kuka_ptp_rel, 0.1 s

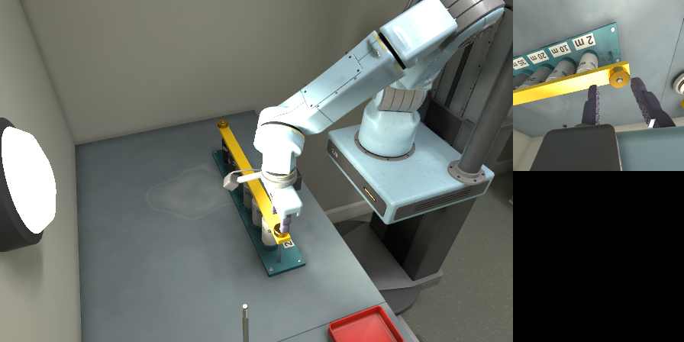R joints -63 42 -54 115 33 56 150, 473 194 148, 0 1 -100, 6 100 1, 43. Torso joints 502. Camera 710 698 736, -27 -71 -65, -94 35 0

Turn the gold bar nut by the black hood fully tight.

PTP_REL {A1 3.59, A2 -2.21, A3 2.06, A4 1.33, A5 -1.86, A6 -2.02, A7 -8.41}
